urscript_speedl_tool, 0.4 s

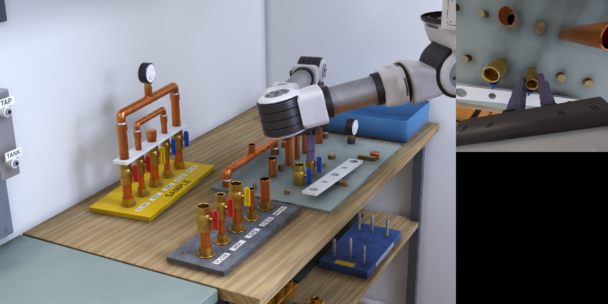R 188 689 1838, 0 100 0, 10 0 100, 21. Base. Camera 756, -1 34 94, 100 4 0

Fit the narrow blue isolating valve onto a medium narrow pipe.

speedl(in_tool([0.024, -0.049, -0.143, 0.00, 0.00, 0.00]), a=5)
rq_move(255)
set_base([0.000, 0.000, 0.000])
